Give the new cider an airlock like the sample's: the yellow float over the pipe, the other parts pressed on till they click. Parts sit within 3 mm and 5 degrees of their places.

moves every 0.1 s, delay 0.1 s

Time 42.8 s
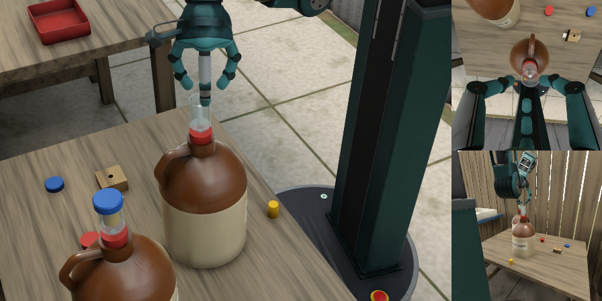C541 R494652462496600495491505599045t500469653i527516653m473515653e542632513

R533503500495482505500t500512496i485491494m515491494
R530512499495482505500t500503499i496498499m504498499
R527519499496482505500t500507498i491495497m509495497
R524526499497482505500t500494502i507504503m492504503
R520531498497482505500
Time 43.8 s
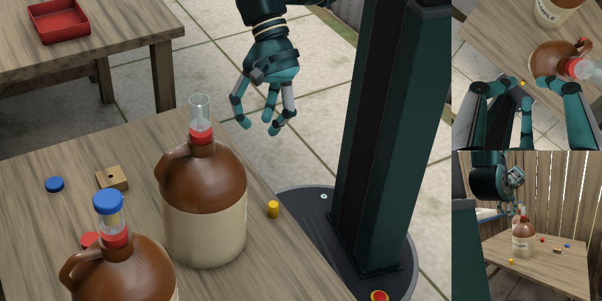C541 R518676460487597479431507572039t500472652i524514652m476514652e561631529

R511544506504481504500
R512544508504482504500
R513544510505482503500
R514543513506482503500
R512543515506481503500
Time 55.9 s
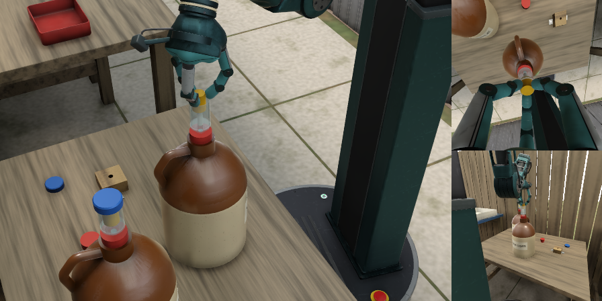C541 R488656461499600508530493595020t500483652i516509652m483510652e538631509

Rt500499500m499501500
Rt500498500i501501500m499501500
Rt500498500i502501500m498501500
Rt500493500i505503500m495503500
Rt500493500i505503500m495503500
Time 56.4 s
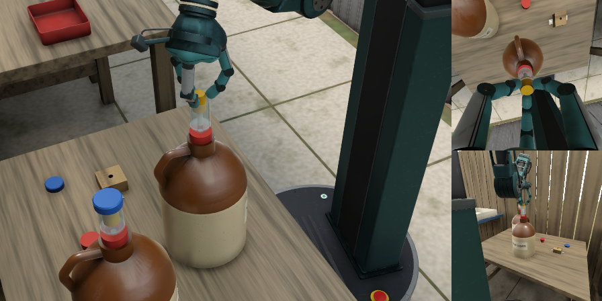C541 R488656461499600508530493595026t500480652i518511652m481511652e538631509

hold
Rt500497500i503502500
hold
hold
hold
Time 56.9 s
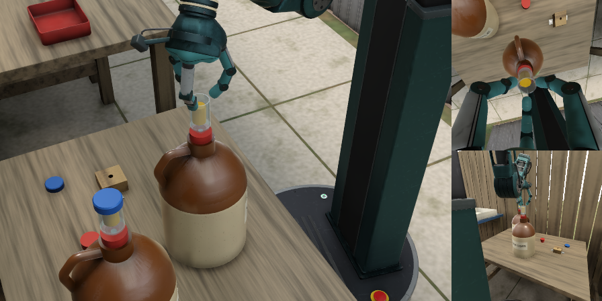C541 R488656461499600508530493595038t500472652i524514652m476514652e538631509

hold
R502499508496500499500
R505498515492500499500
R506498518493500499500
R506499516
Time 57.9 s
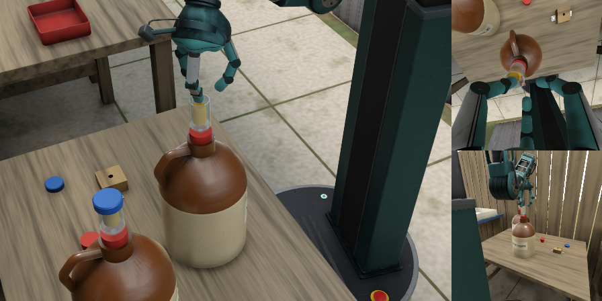C541 R490658468500600500529500596039t500472652i524514652m476514652e544633515

R500503501
hold
hold
R501500500
R501500502
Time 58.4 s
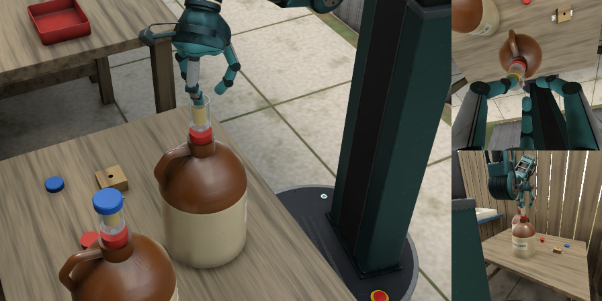C541 R490659468500600500529500596039t500472652i524514652m476514652e545633516

R501500503
R501500503i500500501m500500501
hold
hold
R500498500
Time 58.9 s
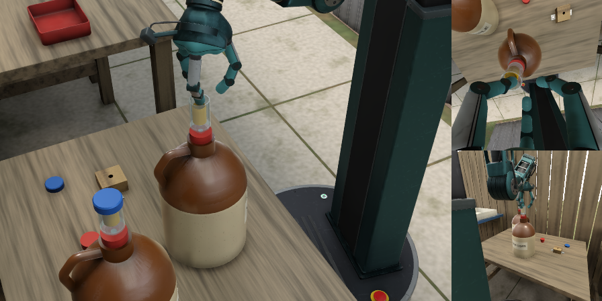C541 R491659469500600500529500596039t500472652i524514653m476514653e546633516

R500496500
R500491500
R500489499
R498491493
R495497486
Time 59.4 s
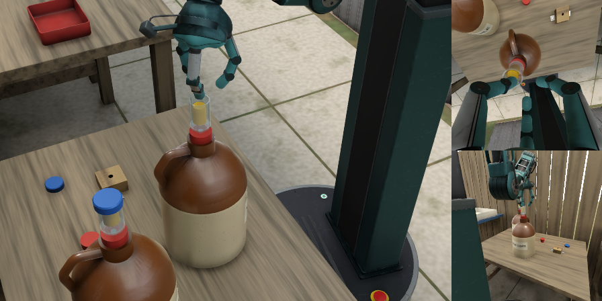C541 R490655467500600500529500596039t500472652i524514653m476514653e543633515

R494500482
R494500483
R496500489
hold
hold
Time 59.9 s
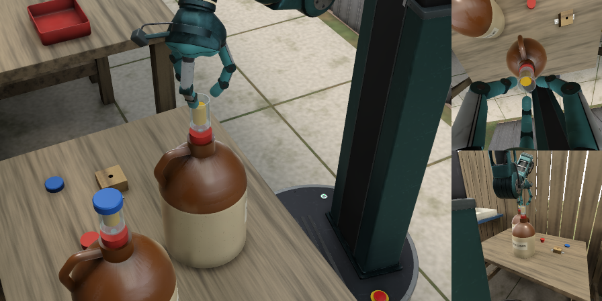C541 R488655462500600500529500596039t500472652i524514653m476514653e539632511

hold
hold
hold
R502500506
R504500512
R505500516
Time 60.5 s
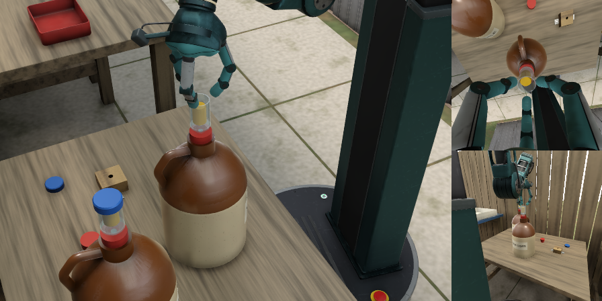C541 R489655463500600500529500596039t500472652i524514653m476514653e541632512

R505500515
R503504510
R501508504
R499509500
R499507499
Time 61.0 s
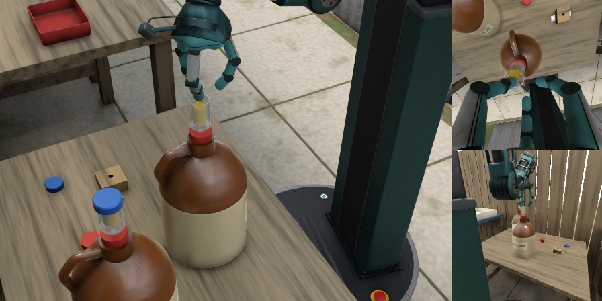C541 R490657468500600500529500596039t500472652i524514653m476514653e544633515

R500505500
R501503500
hold
hold
R500500501
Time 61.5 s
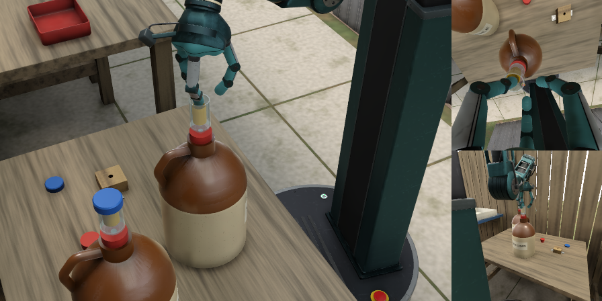C541 R490659468500600500529500596039t500472652i524514653m476514653e545633516

R501500502
R501500503
R501500502
R501500501
hold
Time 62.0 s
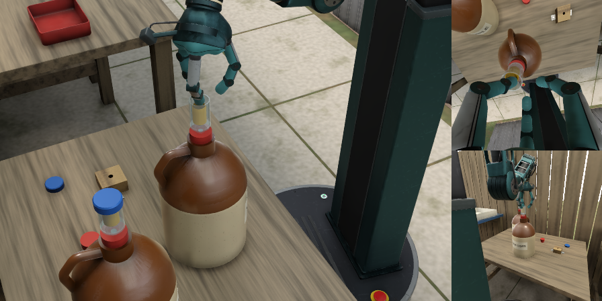C541 R491659469500600500529500596039t500472652i524514653m476514653e546633516

R500498500
R500496500
R500491500
R500489499
R497491493
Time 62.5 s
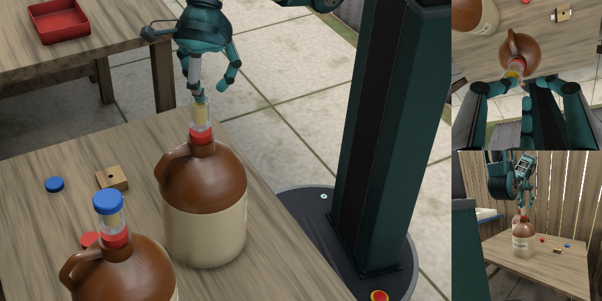C541 R491656469500600500529500596039t500472652i524514653m476514653e544633515

R495497486
R494500482
R494500483
R496500489
hold
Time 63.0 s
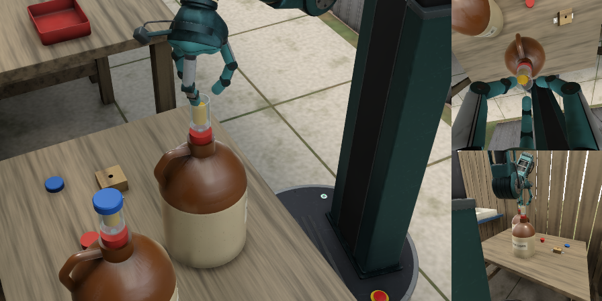C541 R489655462500600500529500596039t500472652i524514653m476514653e539632511

hold
R500499501
hold
hold
hold
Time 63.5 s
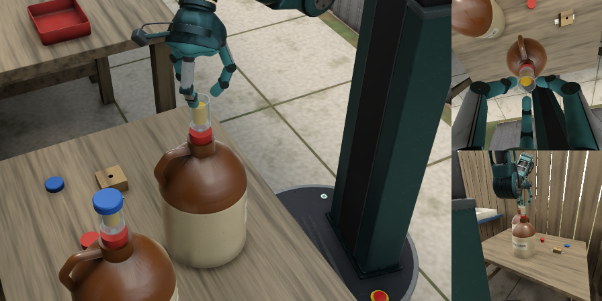C541 R489655462500600500529500596039t500472652i524514653m476514653e539632511

R502500506
R504500513
R505500516
R505501515
R503504509
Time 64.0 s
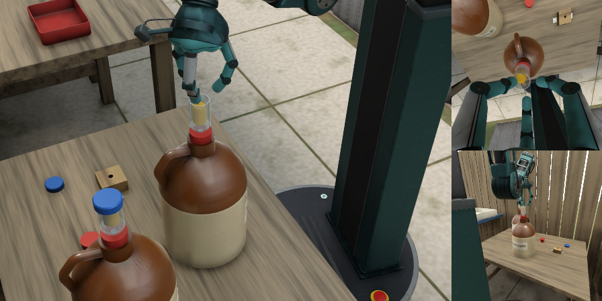C541 R490655466500600500529500596039t500472652i524514653m476514653e543632514

R501508504
R499509500
R500507500
R500505500
R500503500
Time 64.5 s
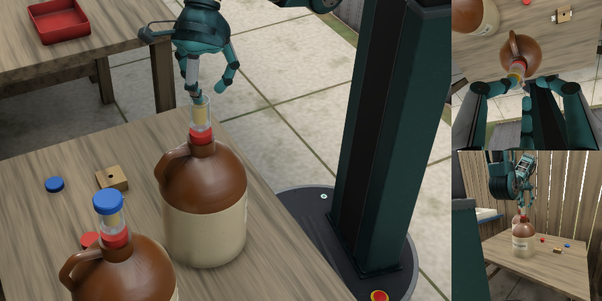C541 R490658468500600500529500596039t500472652i524514653m476514653e545633515

hold
hold
R501500501
R502500502
R502500502
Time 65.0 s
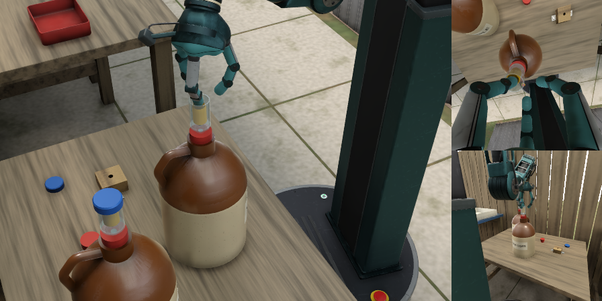C541 R490659468500600500529500596039t500472652i524514653m476514653e545633516

R501500502
hold
hold
R500498500
R500496500
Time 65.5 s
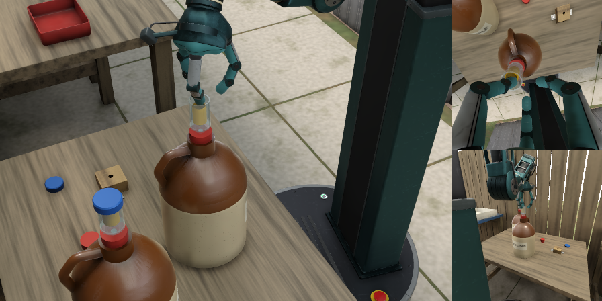C541 R491659469500600500529500596039t500472652i524514653m476514653e546633516

R500491500
R500489499
R498491493
R496497486
R494500483
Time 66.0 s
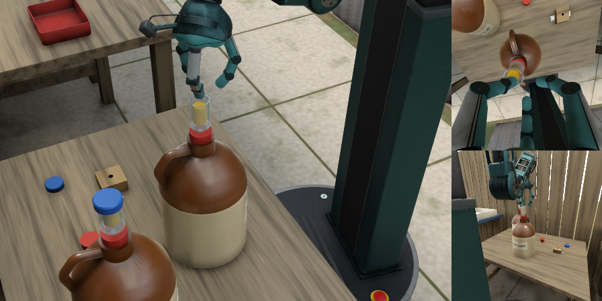C541 R490655467500600500529500596039t500472652i524514653m476514653e542632514

R494500483
R496500489
hold
hold
hold
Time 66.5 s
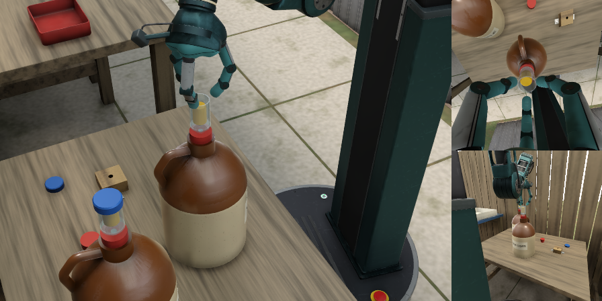C541 R489655462500600500529500596039t500472652i524514653m476514653e540632511

hold
hold
R501500506
R503500512
R505500516
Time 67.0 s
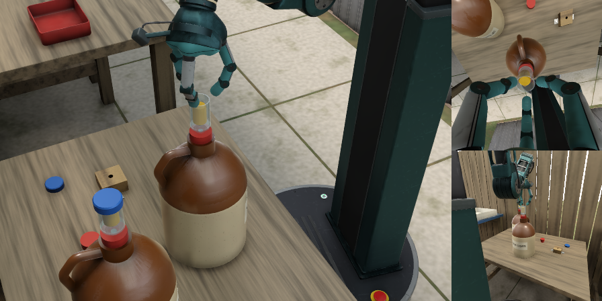C541 R489655465500600500529500596039t500472652i524514653m476514653e541632512

R505500515
R503504510
R501508504
R500509500
R500507499
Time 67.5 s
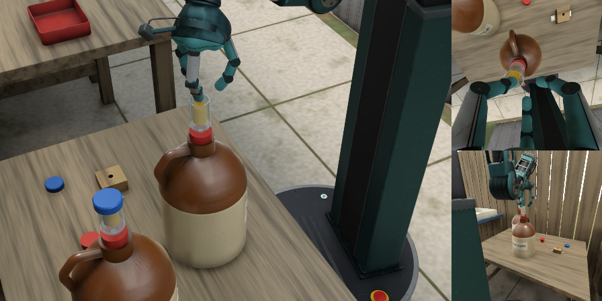C541 R490658468500600500529500596039t500472652i524514653m476514653e544633515

R500505500
R500504500
hold
hold
R501500501
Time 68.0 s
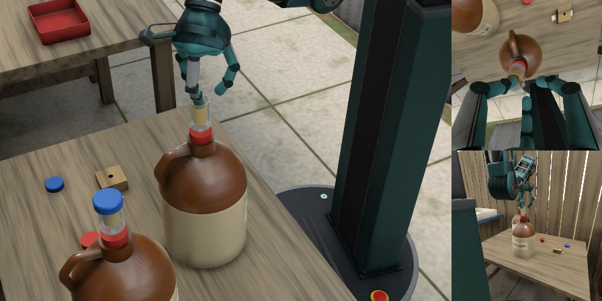C541 R490659468500600500529500596039t500473652i524514653m476514653e545633516

R501500502t500500501
hold
R501501502
hold
hold
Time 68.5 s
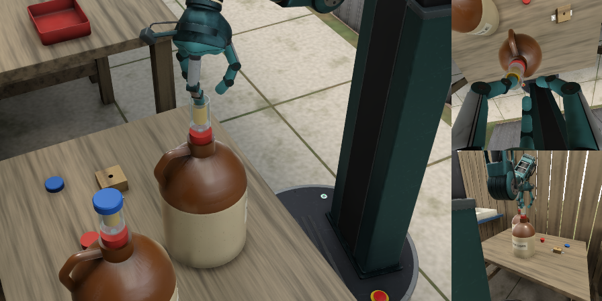C541 R491659469500600500529500596038t500473653i524514653m476514653e546633516

R500499500
R500496500t500499500
R499492500
R499488498
R498491493
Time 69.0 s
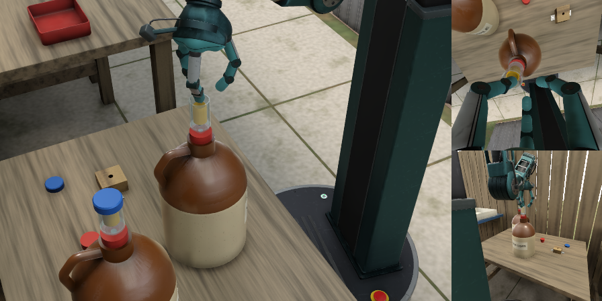C541 R491656469500600500529500596039t500472653i524514653m476514653e544633515

R496496486t500501500
R494500483
R494500483
R496500489
hold
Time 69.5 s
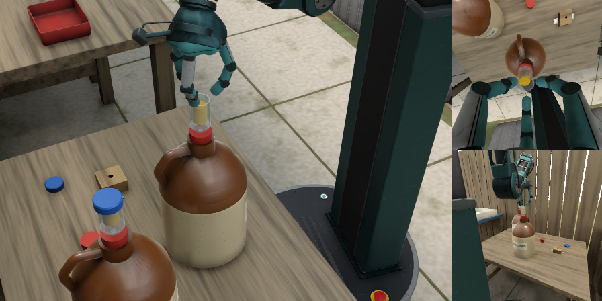C541 R488655462500600500529500596038t500473653i524514653m476514653e539632511

hold
hold
hold
hold
R499496500
R498492502500501501500
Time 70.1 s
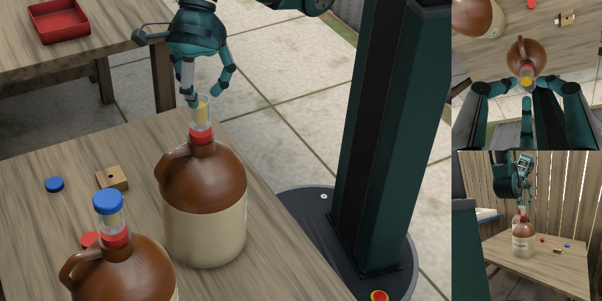C541 R488655462500600500529500596038t500473653i524514653m476514653e539632511

R491488507498504504500
R482487513496507508500
R472486520495510511500
R464485526494512513500t500498500i501501500m498501500
R460486528493513513500t500492500i506504500m493504500
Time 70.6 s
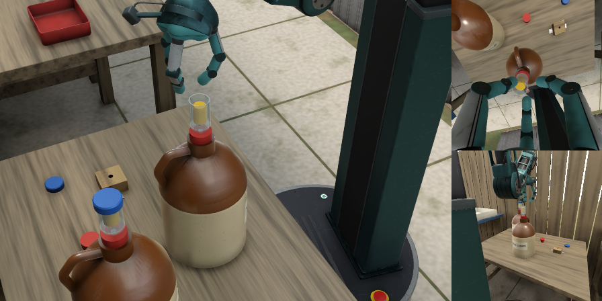C541 R479649468488599495539509592038t500473653i524514653m476514653e540632513

R458488529493513513500t500491500i507504500
R457490528493514513500
R455490528493514512500
R454490528494514511500
R453490528494515510500
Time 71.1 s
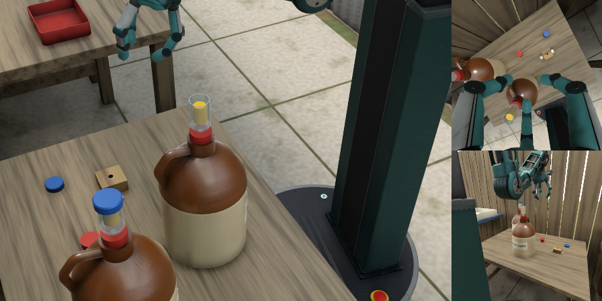C541 R457643482465593488555531577055t500464653i531518653m469518653e538632516

R453490527494516508500
R452490526494516506500
R451490525495516505500
R452491525495516504500
R457491522495514503500
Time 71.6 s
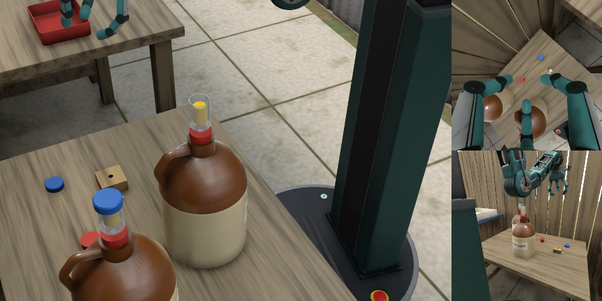C541 R432637496452587490570545556055t500463653i531518653m469518653e526629516

R463493519496512503500
R474494513497509502500
R484496508498506501500
R493498503
hold
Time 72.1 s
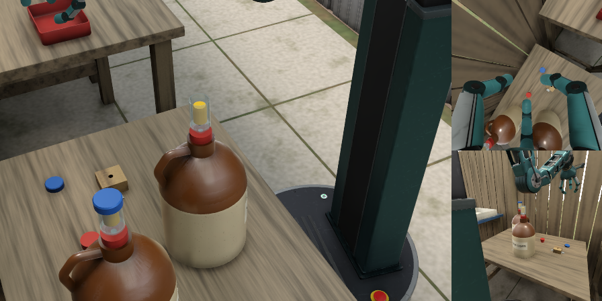C541 R417634503448585493577550541055t500463653i531518653m469518653e517627517

hold
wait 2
R500501500
R500503500e501504500
R501507500e501508500
R501511500e501512500
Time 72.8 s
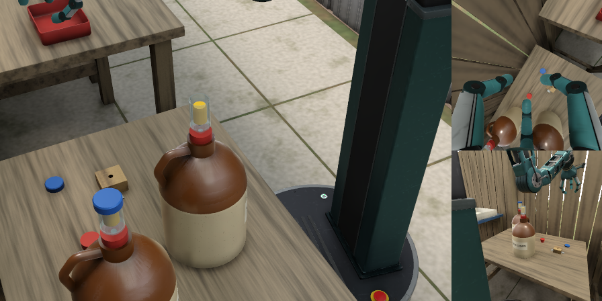C541 R417636503448585493576550541055t500463653i531518653m469518653e518628517

R500515500e500515500
R499519500e500519500
R500522500e500522500
R500524500e501523500
R500527500e503523500
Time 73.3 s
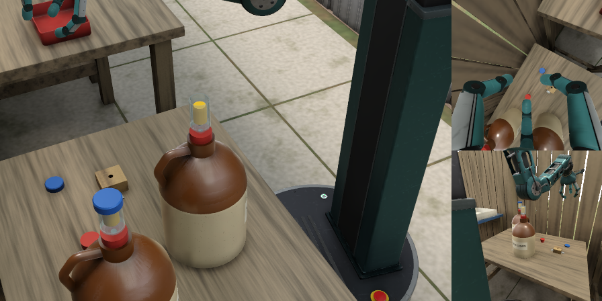C541 R417646503448585493577550541055t500463653i531518653m469518653e518638517

R500525500e502522500
R500522500e501522500
R500520500e500522500
R500521500e500522500
R500521500e500522500
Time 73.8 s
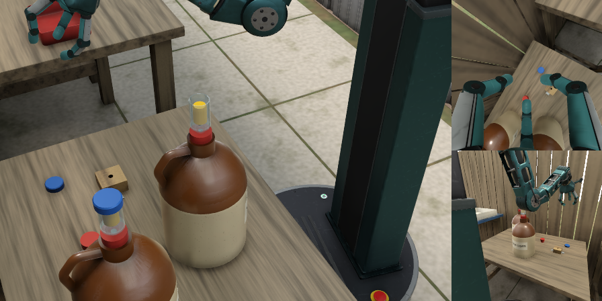C541 R417658503448585493577550541055t500463653i531518653m469518653e518649517

R500522500e500522500
R500521500e500522500
R500522500e500522500
R500522500e500522500
R500523500e501522500
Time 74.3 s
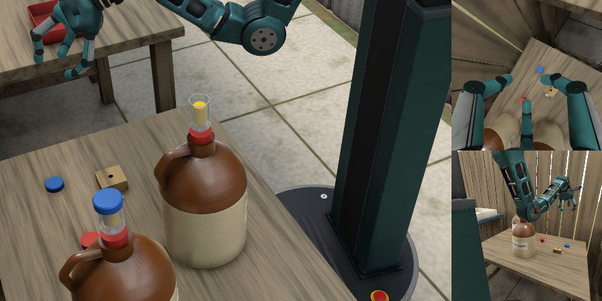C541 R417669503448585493577550541055t500463653i531518653m469518653e519660517

R500522500e501522500
R500521500e500522500
R500520500e500522500
R500520500e500522500
R500522500e500522500
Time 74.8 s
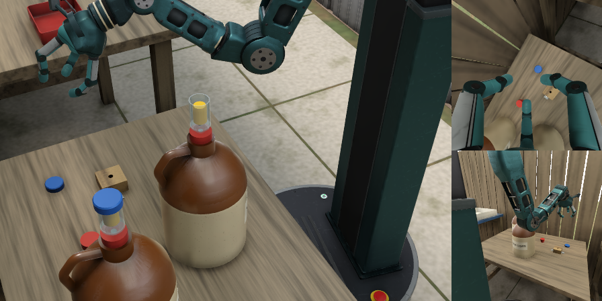C541 R417679503448585493576550541055t500463653i531518653m469518653e518671517

R500522500e500522500
R500522500e500522500
R500522500e500522500
R500521500e500522500
R500522500e500522500
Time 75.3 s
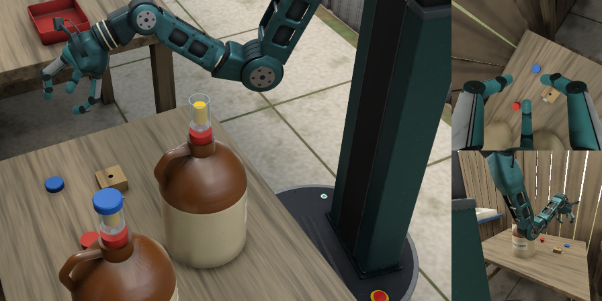C541 R417692503448585493577550541055t500463653i531518653m469518653e519683517

R500522500e500522500
R500523500e501522500
R500521500e500522500
R500521500e500522500
R500522500e500522500
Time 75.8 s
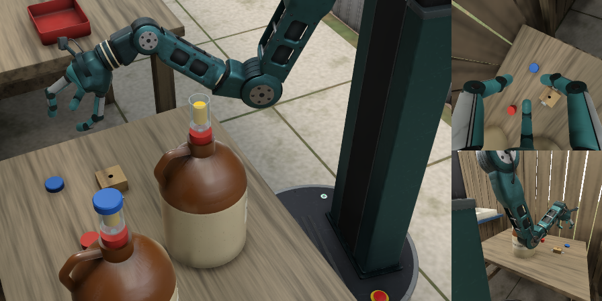C541 R417703503448585493576550541055t500463653i531518653m469518653e518694517

R500523500e501522500
R500522500e500522500
R500521500e500522500
R500521500e500522500
R500521500e500522500
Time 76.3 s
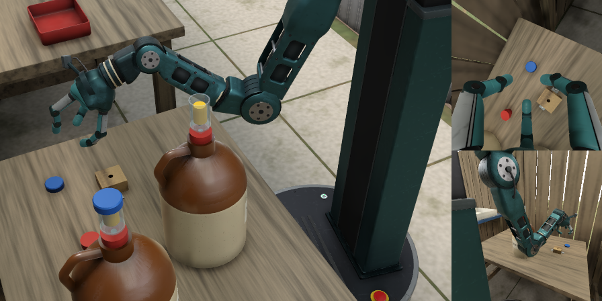C541 R417713503448585493577550541055t500463653i531518653m469518653e519705517

R500519500e499522500
R500516500e497521500
R500512500e498517500
R500508500e499510500
R500504500e500504500
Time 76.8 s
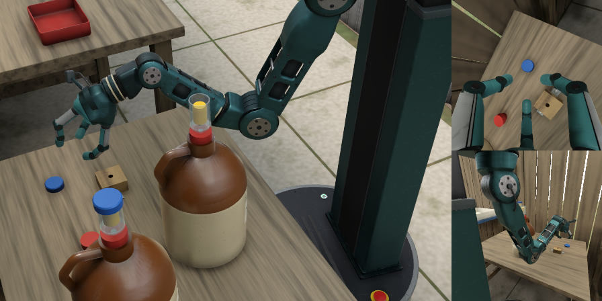C541 R417721503448585493577550541055t500463653i531518653m469518653e518714517

R500502500
hold
hold
R497503500501501498500
R494505499501501496500
R488510498501501491500
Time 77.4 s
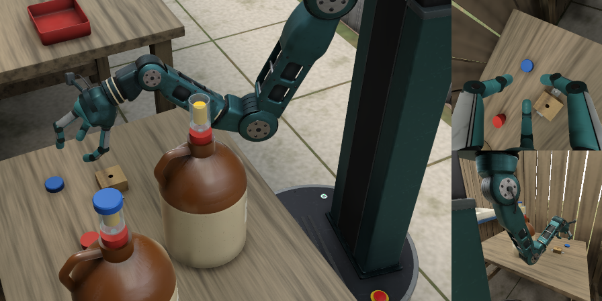C541 R416723503450587495578547541055t500463653i531518653m469518653e516713516

R482514498501501487500
R477518498501502483500
R475521498501502481500
R475523498502503480500
R477523498502502481500
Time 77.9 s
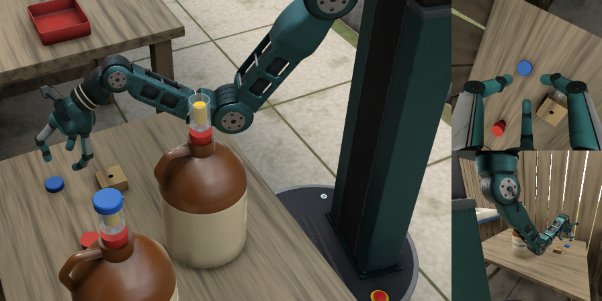C541 R405732502478597498590521539055t500463653i531518653m469518653e496702515

R480521498502502483500
R484518498501502486500
R490512499501501491500
R495508500501501495500
R499504500500500498500
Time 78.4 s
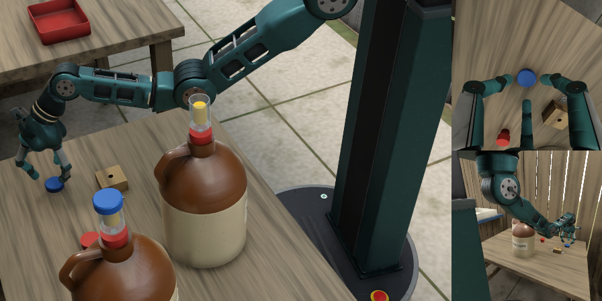C541 R399740501499600500593501537055t500463653i531518653m469518653e482687513

hold
R500500500500500500500
R500500500
hold
hold
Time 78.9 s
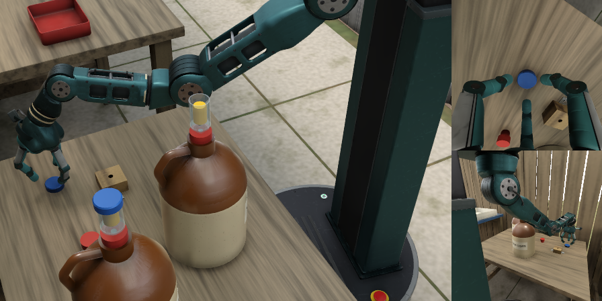C541 R399740501500600500593500536055t500463653i531518653m469518653e481686513

R500504500
R500508500
R500513500
R500514500
R500515500
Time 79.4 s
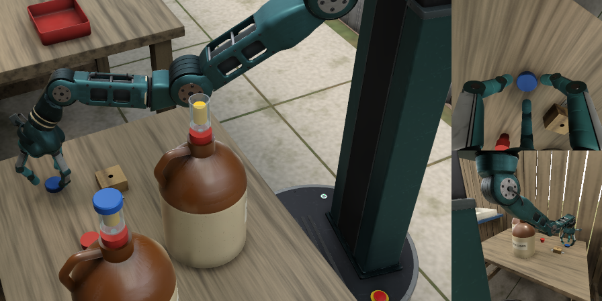C541 R399745501500600500593500536055t500463653i531518653m469518653e481686513

R500514500
R500510500
R500506500
hold
Rm499500500
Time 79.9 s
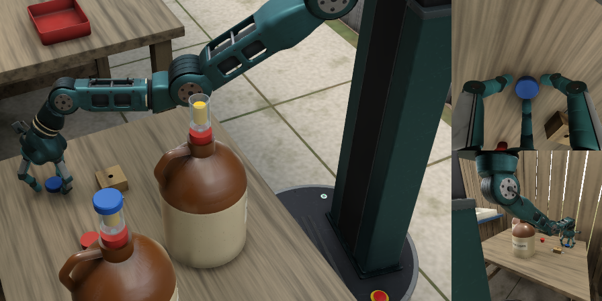C541 R399749501500600500593500536055t500463653i531518653m469518653e481686513

hold
Rt500506500i495497500m504497500
hold
Rt500506500
Rt500506500i495497500m504497500
Rt500506500i495497500m504497500
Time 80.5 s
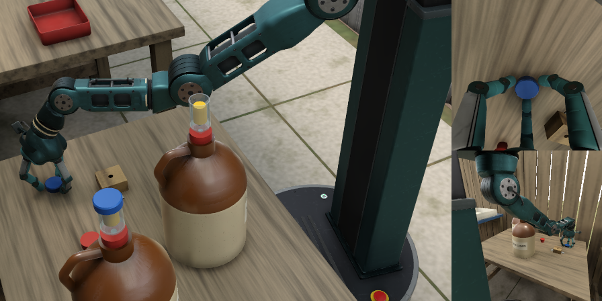C541 R399749501500600500593500536044t500471653i527515653m473516652e481686513

Rt500506500i495497500m504497500
Rt500502499i498499499m501499499
Rt500509496i488493495m511494495
Rt500517492i478488489m521488490
Rt500522489i472484484m527484485
Rt500521490m527485486
